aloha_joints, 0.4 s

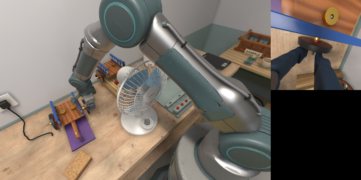R joints -13 47 94 -19 25 136, 680 114 69, 29 -7 -95, 91 -28 30, 24. Torso joints 273. Base. Camera 131 303 658, 49 -52 -70, -75 -66 -4
[-0.226, 0.815, 1.637, -0.331, 0.438, 2.371, 0.26, 0.273, 0.000, 0.000, 0.000]

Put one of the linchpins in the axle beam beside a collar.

[-0.209, 0.729, 1.645, -0.276, 0.509, 2.295, 0.26, 0.273, 0.000, 0.000, 0.000]
